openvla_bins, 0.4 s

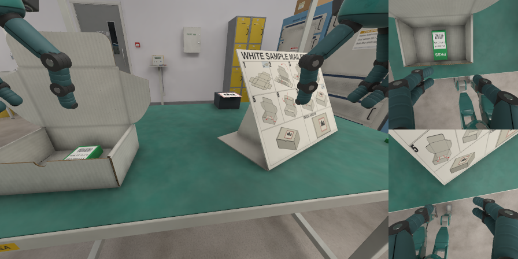R 219 -53 221, 0 83 56, 100 1 -1, 74, tips 0 -46 146, 12 45 147, -12 45 146. L -226 -44 200, 1 83 55, 100 0 -2, 74, tips 0 46 146, 12 -45 146, -12 -45 146. Base. Head 0 26. Camera 240, 0 -90 -43

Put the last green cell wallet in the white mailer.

128 128 128 128 128 128 151 128 128 128 128 128 128 128 128 128 128 128 128 128 128 128 150 128 128 128 128 128 128 128 128 128 133 75 124 128 128
